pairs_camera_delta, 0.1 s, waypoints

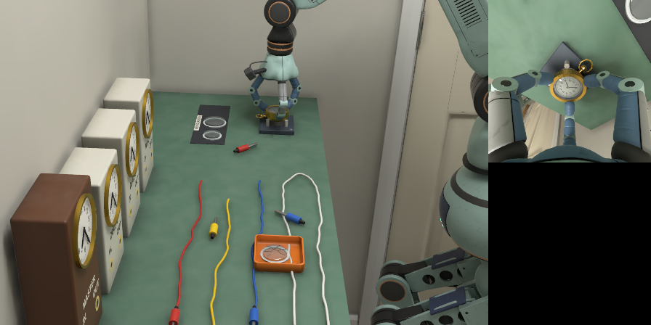R 78 -125 1620, -3 88 47, -16 -47 87, 50, tips 0 -35 139, 26 17 137, -29 17 137. Base. Camera 678, 3 -89 -46

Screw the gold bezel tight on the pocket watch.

position x=+3 y=+0 z=-1 rotation rx=+0.0 ry=-0.2 rz=-0.2 grip=-14 thumb thumb_x=+0 thumb_y=+11 thumb_z=-4 index index_x=-11 index_y=-6 index_z=-4 middle middle_x=+13 middle_y=-10 middle_z=-6 | base forward=+1 left=+0 turn_left=+0.0
